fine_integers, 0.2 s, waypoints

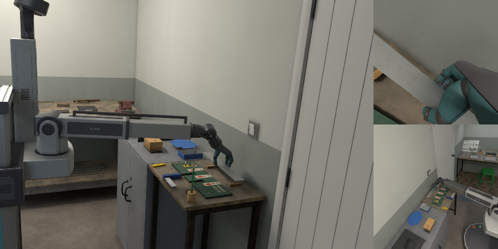R 908 -145 69, -2 5 -100, 100 1 -2, 44, tips 15 17 122, 21 78 123, 4 74 123, -13 76 120, -28 72 108. Base. Camera -11 -1730 739, 39 89 -24, 92 -38 7
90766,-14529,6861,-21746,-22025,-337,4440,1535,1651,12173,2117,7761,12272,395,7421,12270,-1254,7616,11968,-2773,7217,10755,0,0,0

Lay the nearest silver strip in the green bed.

86961,-14618,7431,-21736,-22018,-337,2948,1521,2208,12093,2115,7578,12221,405,7119,12201,-1250,7530,11960,-2776,7207,10755,2,-1,1
